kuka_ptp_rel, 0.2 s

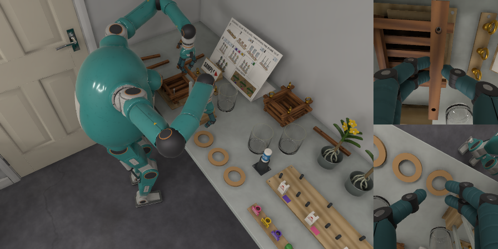R joints 95 102 -68 134 112 -89 -80, 305 -313 206, -1 -1 -100, -70 71 0, 25, tips 0 -22 146, 12 21 147, -12 20 146. L joints 98 61 -76 121 -81 85 95, 374 132 136, -2 0 -100, 96 27 -2, 12, tips 0 15 144, 12 -13 146, -12 -14 146. Torso joints 475. Base. Camera -2 -1051 1178, 19 60 -78, 96 -29 1

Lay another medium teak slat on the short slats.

R: GRIP(25.2)
L: PTP_REL {A1 -0.51, A2 -0.21, A3 -0.33, A4 -0.01, A5 -0.70, A6 -0.39, A7 0.04}
L: GRIP(0.4)
